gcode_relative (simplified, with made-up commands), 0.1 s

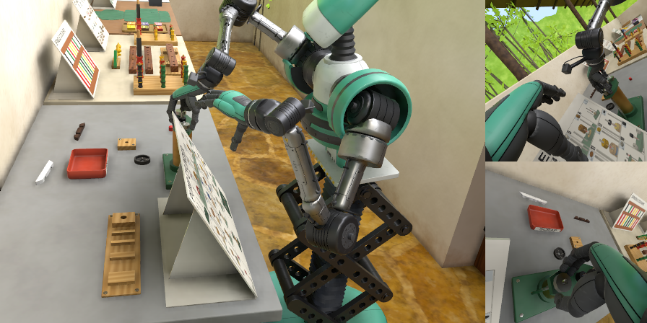R 473 -57 1009, -1 1 -100, 77 -64 -1, 36, tips 13 21 124, 24 72 125, 6 72 125, -10 40 62, -21 39 56. L 410 206 1118, 31 -52 -80, -41 69 -60, 96, tips 15 12 123, 21 -106 124, 4 -106 125, -13 -107 122, -28 -104 102. Base. Camera 578 1174 1536, -20 -86 -46, -98 19 7

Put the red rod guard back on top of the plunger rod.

T1 G91 G1 X0.0 Y0.0 Z0.0 A0.0 B0.0 C0.0 S36.0
